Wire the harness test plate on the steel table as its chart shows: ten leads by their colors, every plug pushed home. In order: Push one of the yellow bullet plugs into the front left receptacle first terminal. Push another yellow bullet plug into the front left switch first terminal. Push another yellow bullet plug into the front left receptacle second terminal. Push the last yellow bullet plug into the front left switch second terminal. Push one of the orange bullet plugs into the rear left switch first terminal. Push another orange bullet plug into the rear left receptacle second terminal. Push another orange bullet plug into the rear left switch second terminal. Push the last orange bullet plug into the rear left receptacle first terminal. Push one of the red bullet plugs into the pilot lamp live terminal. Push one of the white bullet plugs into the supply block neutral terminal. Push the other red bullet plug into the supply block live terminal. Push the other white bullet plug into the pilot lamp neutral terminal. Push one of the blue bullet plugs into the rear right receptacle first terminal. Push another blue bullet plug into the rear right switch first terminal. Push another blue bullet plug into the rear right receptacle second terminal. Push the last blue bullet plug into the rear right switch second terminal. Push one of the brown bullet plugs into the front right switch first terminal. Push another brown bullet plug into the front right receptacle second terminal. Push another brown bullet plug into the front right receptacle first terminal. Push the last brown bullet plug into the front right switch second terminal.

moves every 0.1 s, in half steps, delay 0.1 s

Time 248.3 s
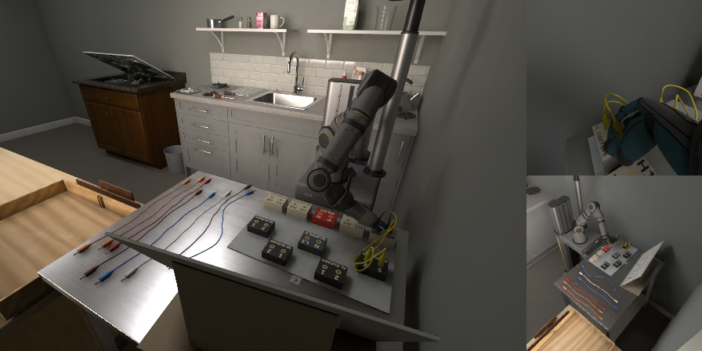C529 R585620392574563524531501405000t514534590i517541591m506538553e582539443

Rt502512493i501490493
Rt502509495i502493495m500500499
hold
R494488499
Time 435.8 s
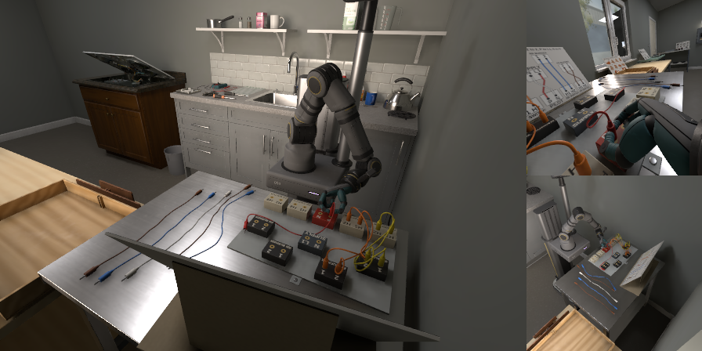C529 R553623406480555419402496521001t517529590i516548592m505538552e549537464

R500510500504500509500
R502510499504500509500
R502512499501500509500
R502512499501500509500
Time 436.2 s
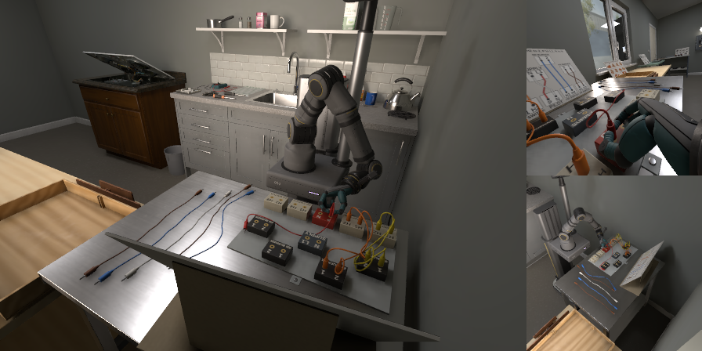C529 R553623406477555420403491521001t518529590i516547591m505538552e550539462

R502514499503498508500
R502512499503498508500t498517490
R502514499503500508500
R502510499501500509500
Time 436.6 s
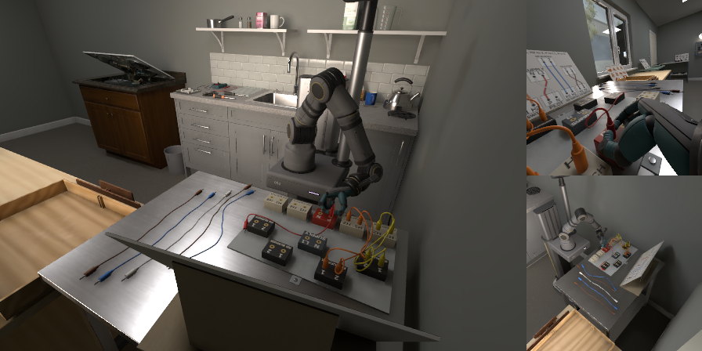C529 R553624406475555420403486521001t519529590i516547591m505538552e552541461

R500510500503500508500
R500512500503500508500
R502514499
R502514499502500503500
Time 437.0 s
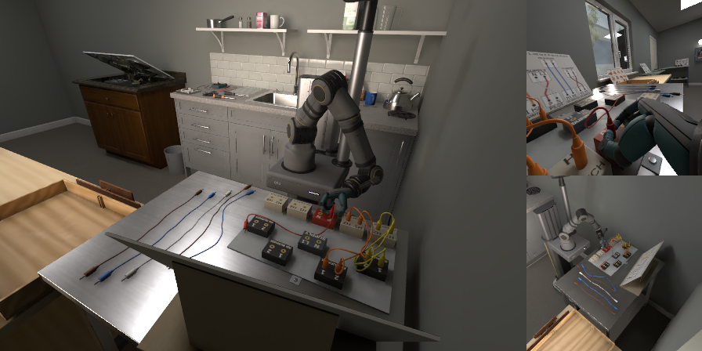C529 R553624406472554421404481521001t520529590i516547591m505538552e553542459

R502514499
hold
hold
R502506499t498509495i502490495
R500500500t499500500i500499500
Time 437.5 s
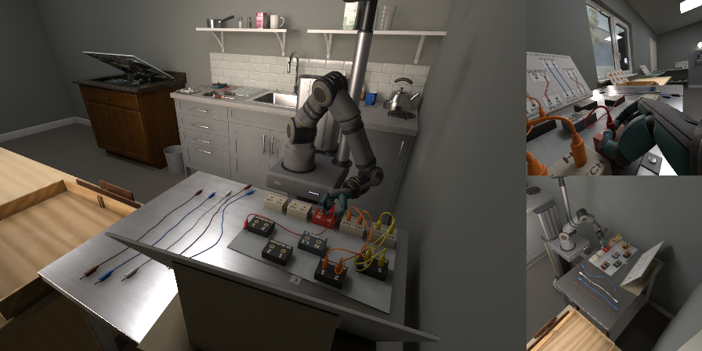C529 R553625406472554421404480521000t521530590i516548591m505538552e553542459

Rt499499500i499500500
Rt499498500i497501499
R499498498t500497500i499501499
Rt500496500i500502499
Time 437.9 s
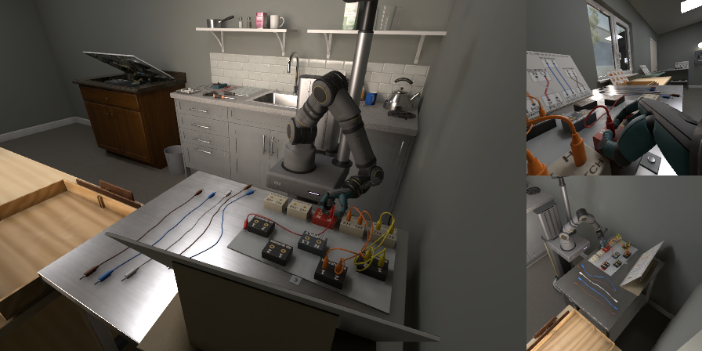C529 R553625407472555421404480521003t520528590i516550591m505538552e553542459

Rt497492501i499507500m500499504
Rt495491501i498507500m500499505
Rt493490502i498504501m500501506
Rt492490502m500500505
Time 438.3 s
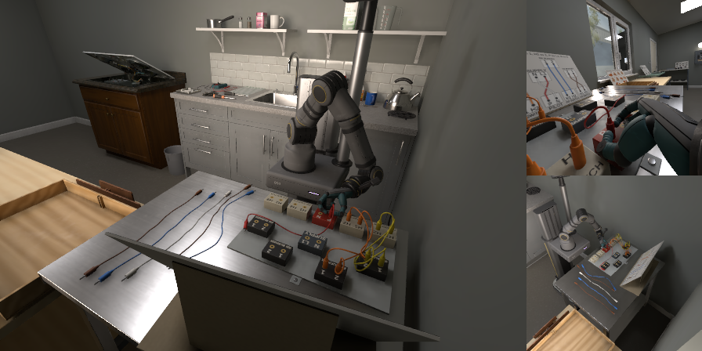C529 R553624407472555421404481521008t519526589i515556591m505537556e552541460

Rt492490501m500500505
Rt491489501
R510498510t492489501m500500502
R518486532t492489501m500500501
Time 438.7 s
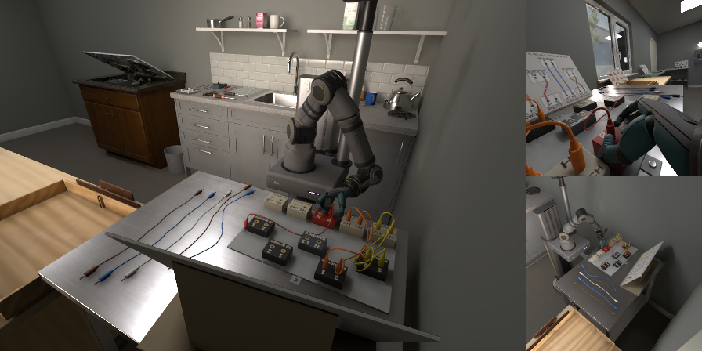C529 R552624407472555421404481521010t515524590i514556592m505537561e552541460

R523468545
R524452547t496490501
R513452535t501498500
R504464519t504506500
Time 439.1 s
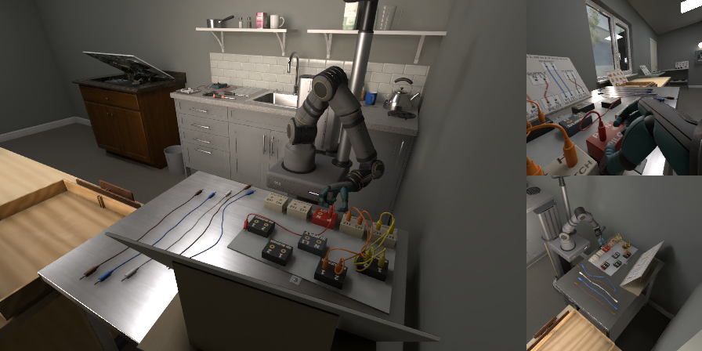C529 R556618414472555421404481520020t509514591i514556592m505537562e553537466

Rt505507499
Rt504506499
Rt502503500
R497498500t501502500
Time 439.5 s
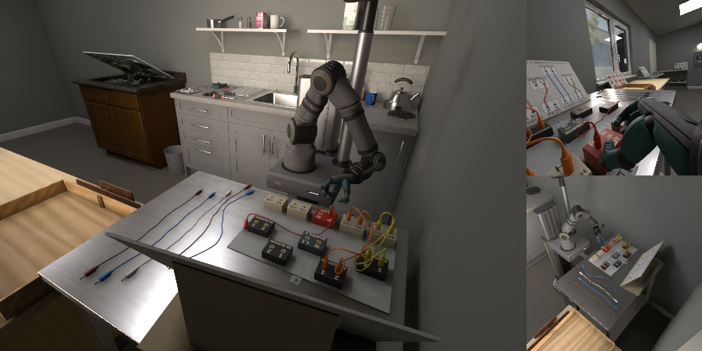C529 R557616415472555421404480521013t514521590i514556592m505537562e552535468

hold
hold
B500499500
B500490500
B500475500
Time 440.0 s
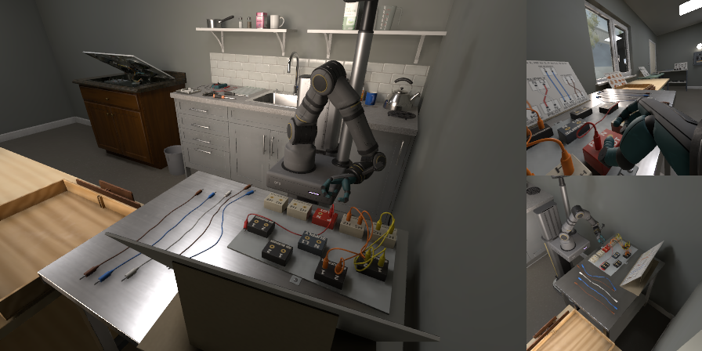C529 R556616415472555421404480521011t514523590i514556592m505537562e551535468

B500460500
B500453500
B500456500
B501468499
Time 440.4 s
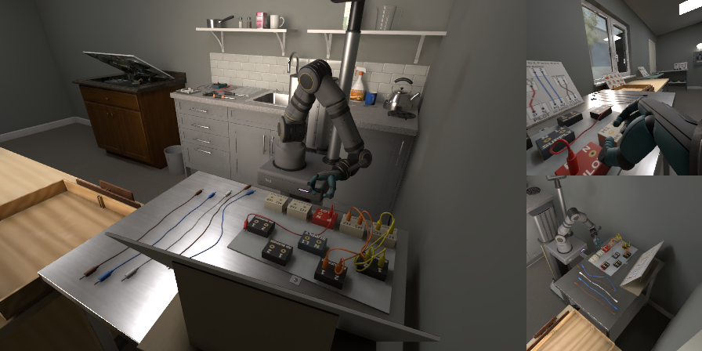C529 R542616422472555421404481521011t514523590i514556592m505537562e536535476

hold
hold
hold
hold
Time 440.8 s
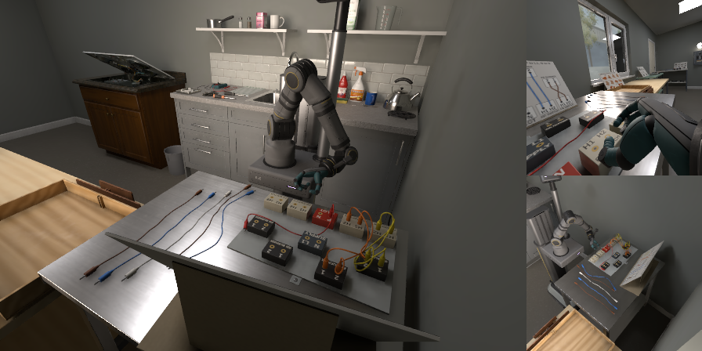C529 R538616424472555421404480521011t514523590i514556592m505537562e533535478

hold
hold
hold
R496492501502500499500
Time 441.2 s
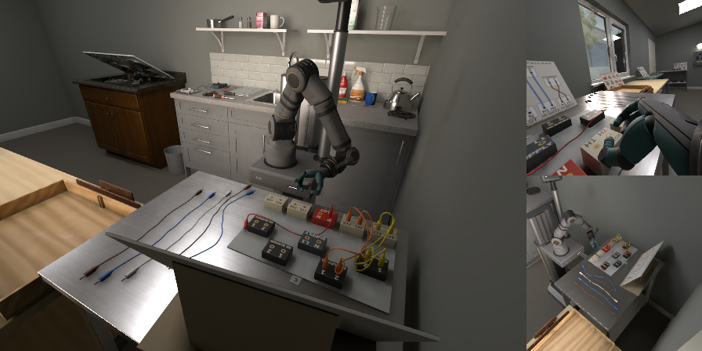C529 R537616424472555421404480521011t514523590i514556592m505537562e533535478

R491484501503502498500
R477472506513504493500
R462464512523506488500
R438466520540510481500
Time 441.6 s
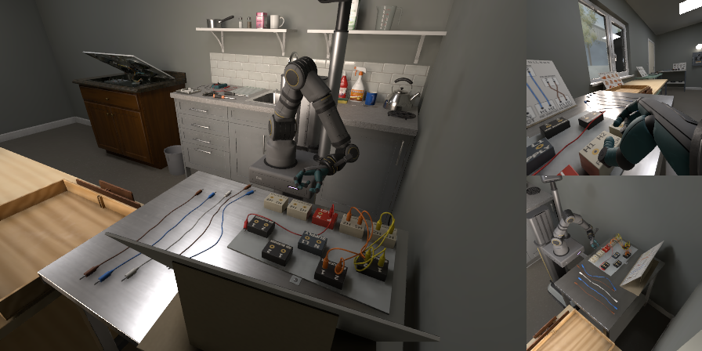C529 R534612426472562426404482521011t514523590i514556592m505537562e530532483

R415476529556514475500
R391484534571518466500
R373490540582520460500
R363490542590522455500
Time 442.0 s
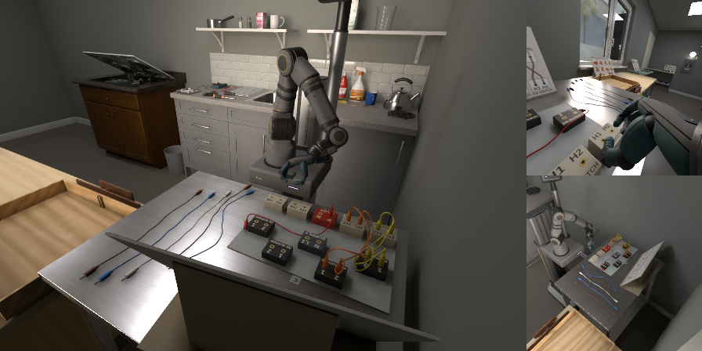C529 R519610431478585453404489525011t514523590i514556592m505537562e525526502

R357494544594522452500
R354496544597522450500
R351500543597522450500
R356502542592522453500
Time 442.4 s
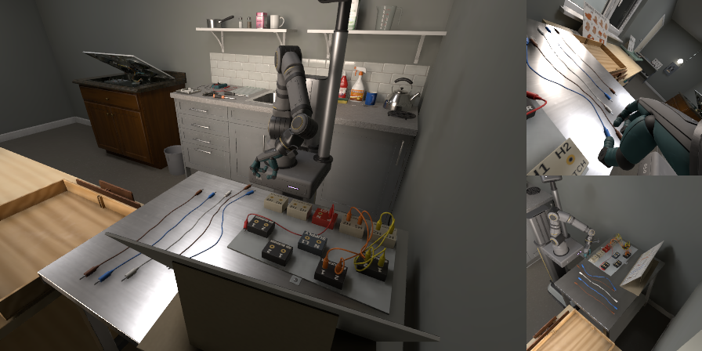C529 R497610440500600505406498535011t514523590i514556592m505537562e521526499

R364506541587520457500
R384518537575516463500
R405534532562514470500
R432552525545510480500
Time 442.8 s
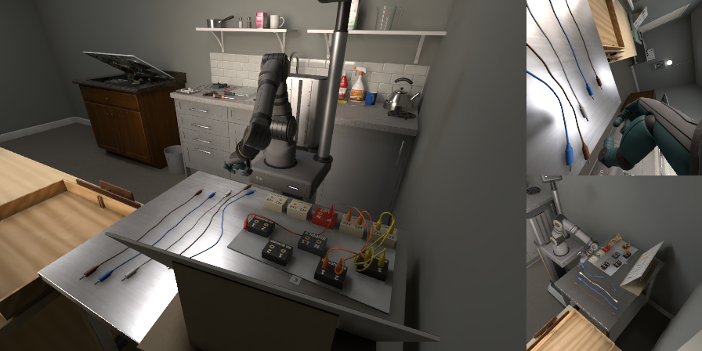C529 R477613447525584548411501545011t514523590i514556592m505537562e508533483

R453560517529506486500
R474556509515502494500
R488542504
R497524502
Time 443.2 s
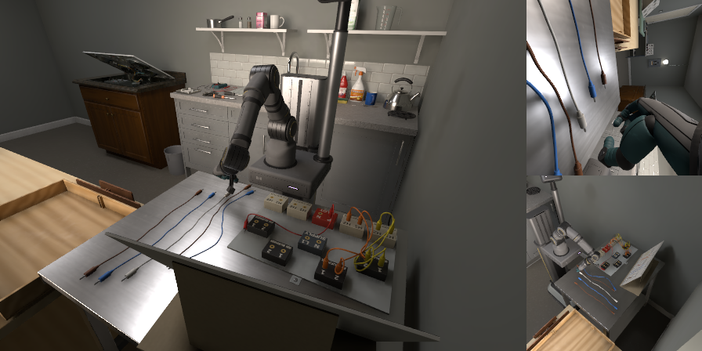C529 R473620449530578556412500547011t514523590i514556592m505537562e502539475

hold
hold
hold
R499500498
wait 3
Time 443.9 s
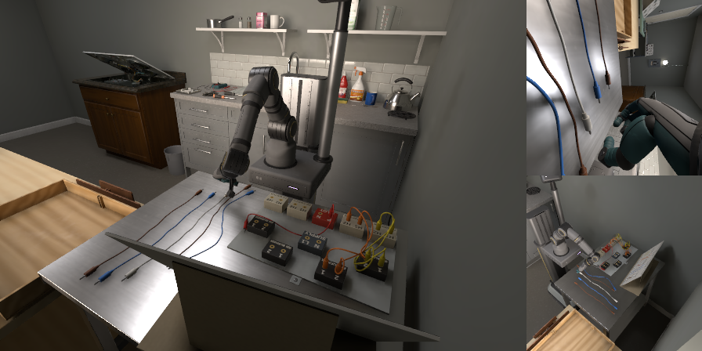C529 R473622449529578556412500547011t514523590i514556592m505537562e502540475

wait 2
R498512497
R497524492
R495538489
R493546487500498500500t500502501i500497500
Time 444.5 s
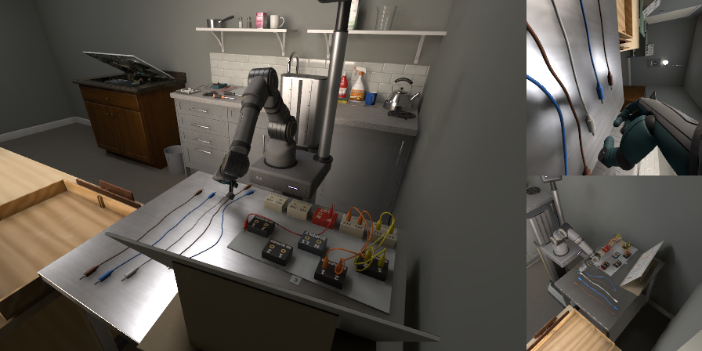C529 R472626448529578556412500547011t514523590i514556592m505537562e501541473

R493544493t500501500i500497499
R492538499t500506498i501493497m500500498
R486524505t500501500i500499500m500500501
R481514508t501504498i501495498m500500499
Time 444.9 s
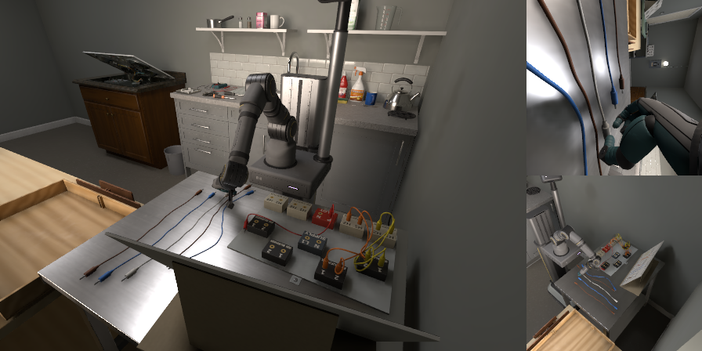C529 R471631447529578556411500546005t514526589i515551590m505537561e499545470

R480508510t500499501i499502501m500500501
R483508510t500501500i500498500
R487508507t500505498i501494498m500500498
Rt501512495i502488494
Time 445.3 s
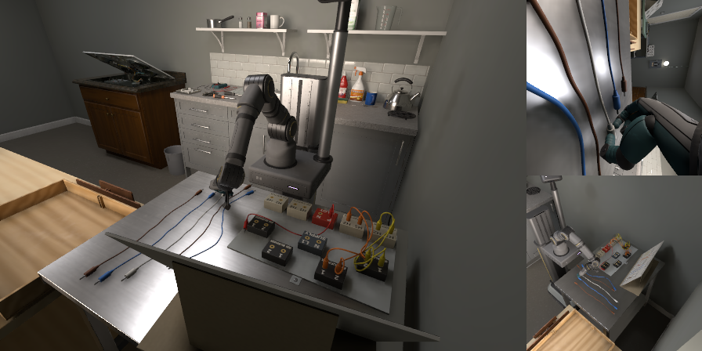C529 R468633449529578556411500546003t515528589i515550591m505537561e498545470

R497504502t500499501i500501501m500500501
Rt501504499i501496499m500500501
Rt502510496i502491496m500500499
R498502501t502514493i502488493m500500497
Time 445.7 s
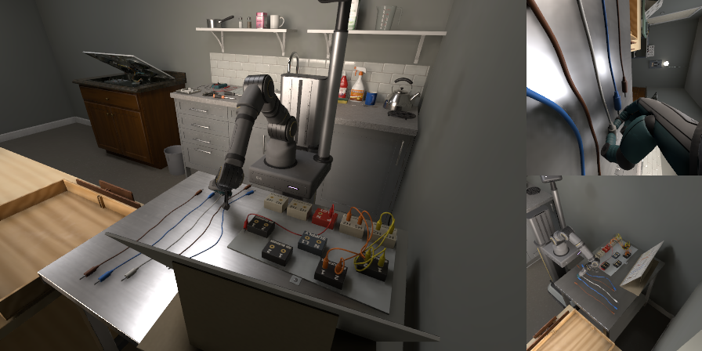C529 R468633449529578556411500546002t514528589i516549591m505537561e498545470

Ri502488493
Rt502514493i501487492m500500497
hold
Rm500500497
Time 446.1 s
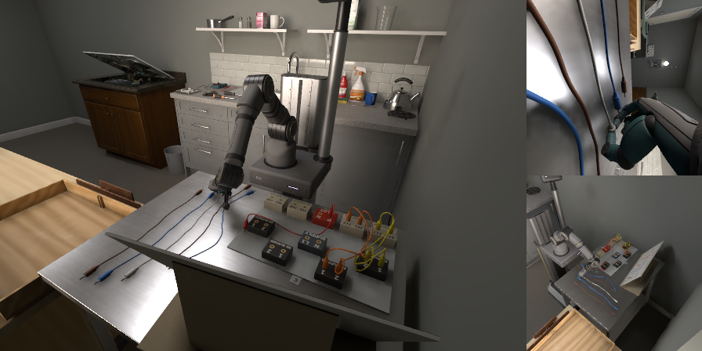C529 R468633449529578556411500546001t514529590i517549591m506537557e498545470

hold
hold
Rm500500498
R498496501
R498484501
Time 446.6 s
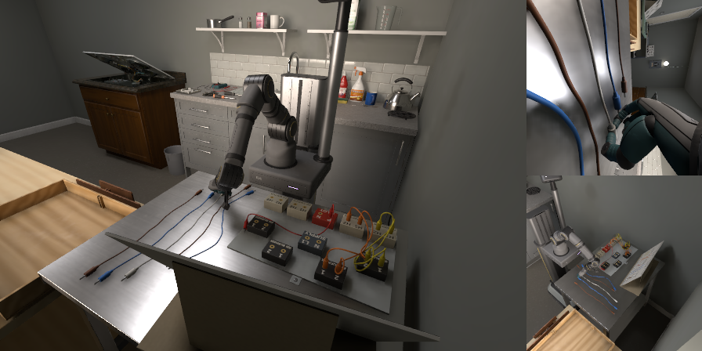C529 R468633449529578556411500546001t515529590i517549591m506537554e498545470

R498456501
R500418500m500501499
R500374500
R498334501498500501500
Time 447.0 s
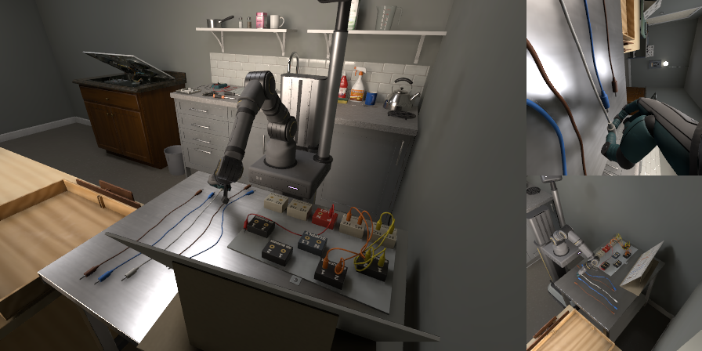C529 R468619449529578556411500546002t515529590i517549591m506537553e500541475

R497306500490502507500
R498290501478502514500
R496300491460504526500
R489322474441506538500
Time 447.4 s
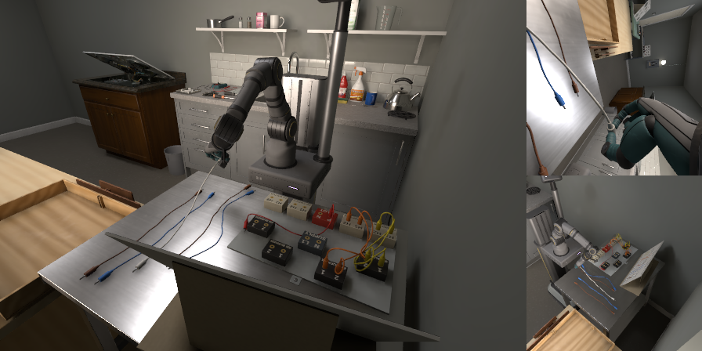C529 R467591448524585547412499547002t515529590i517549591m506538553e508531487

R473360443423508551500
R458400407408510561500
R440430368399510568500
R424446330393510570500
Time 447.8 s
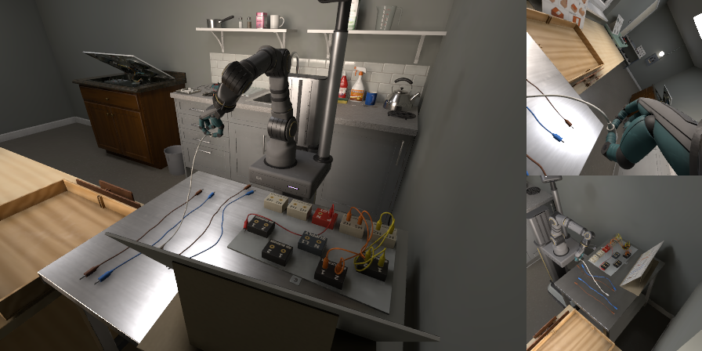C529 R459572431492600496416495553002t515529590i517549591m506538553e514527496

R417444313391510571500
R418436315393510570500
R430430338401508564500
R446430371414506555500
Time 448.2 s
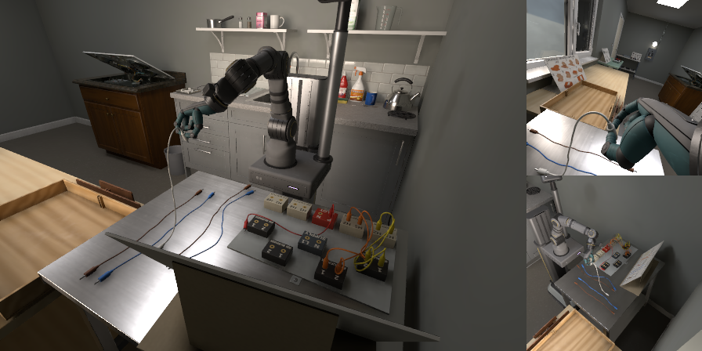C529 R447562405460578451420497560001t515529590i517549591m506538553e511530489

R462430409434502542500t503514492
R477428448455498530500
R487414475471492518500
R497394490484484509500
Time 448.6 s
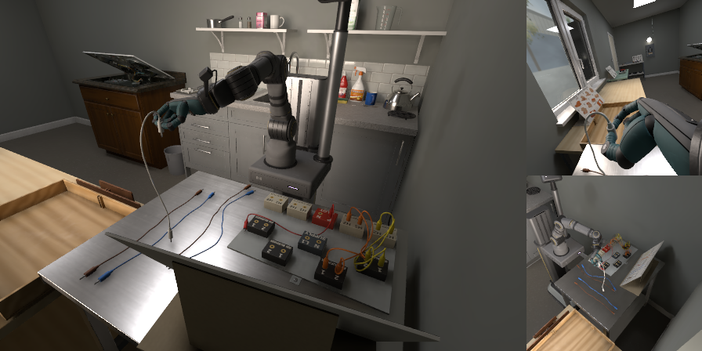C529 R442550392448551431420500561001t515529590i517549591m506538553e510532485

R505382494492478503500
R514378492497470502500
R523396488498462501500
R532418482498456501500
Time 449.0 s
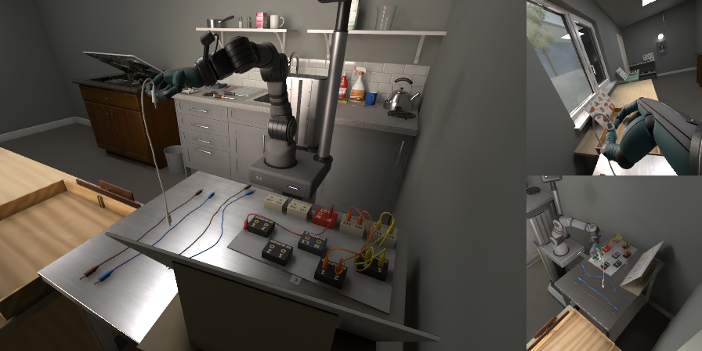C529 R444531391458548423413501549002t516529590i517549591m506538553e511530488

R538446480500452500500
R540470476500452500500
R542490477500454500500
R544502476498460501500
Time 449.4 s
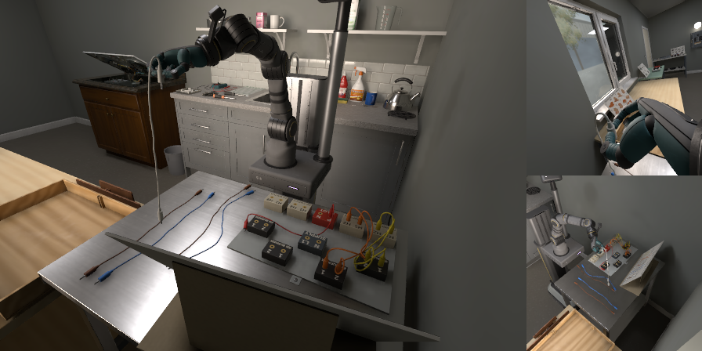C529 R451525387479548415403500524002t516529590i517549591m506538553e511529492

R546520474500466500500
R546542474500474500500
R541574478500482500500
R536604481499488498500t502511495i501490495
